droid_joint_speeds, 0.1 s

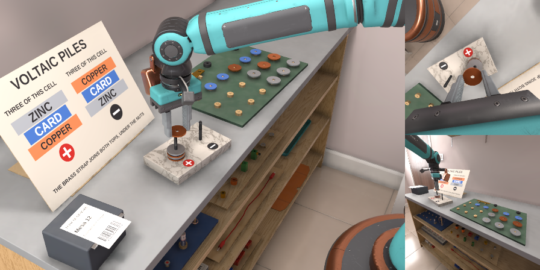R joints -43 8 98 0 74 51, 556 453 107, 0 -1 -100, 14 99 -1, 40. Camera -183 1039 775, 60 -54 -59, -67 -75 1

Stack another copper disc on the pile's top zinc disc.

[0.00, 0.00, 0.00, 0.00, 0.00, 0.00, 0.73]
